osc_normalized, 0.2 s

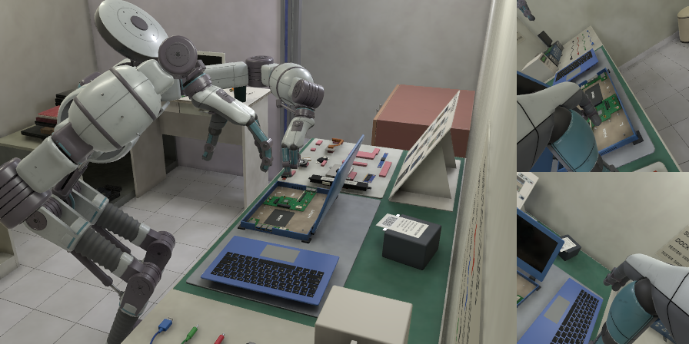R 560 -536 311, 1 0 -100, 97 -25 1, 119, tips 21 -14 152, 30 130 154, 6 130 155. L 672 -68 76, 1 0 -100, 21 98 0, 53, tips 21 -3 153, 22 -97 146, 8 -54 93. Base. Camera 717 -1581 754, -9 91 -41, 100 10 -1

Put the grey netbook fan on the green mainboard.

[0.000, 0.000, 0.000, 0.000, 0.000, 0.000, -1.00, 0.000, 0.000, 0.000, 0.000, 0.000, 0.000, 0.000, 0.000, 0.000, 0.034, 0.299, -0.009, 0.001, 0.000, 0.065, 0.26, 0.000, -0.041, -0.001, 0.000, 0.000, 0.000, 0.000, 0.000, 0.000, 0.000, 0.000, 0.000]
